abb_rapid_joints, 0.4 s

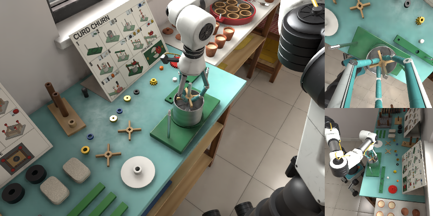R joints 76 116 -91 139 -99 76 -16, 192 -410 928, 0 -4 -100, -76 -65 2, 15, tips 0 -4 199, 16 8 199, -18 9 199. Torso joints 392. Base. Camera 401 134 1556, -14 -63 -76, -98 22 0
MoveAbsJ [75.9,115.8,-91.0,138.7,-99.3,76.2,-16.0], vmax, fine, tool0;
g_MoveTo 14.7;
Set_thumb [0.0,-3.8,198.7];
Set_index [15.9,7.8,199.0];
Set_middle [-17.6,8.9,198.9];
Set_torso [392.2];
Set_base [0.0,0.0,0.0];

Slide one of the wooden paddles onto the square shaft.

MoveAbsJ [74.9,113.7,-96.7,137.3,-104.2,71.7,-13.3], vmax, fine, tool0;
g_MoveTo 0.0;
Set_thumb [0.0,-1.8,198.0];
Set_index [7.0,5.4,196.4];
Set_middle [-8.7,6.5,196.9];
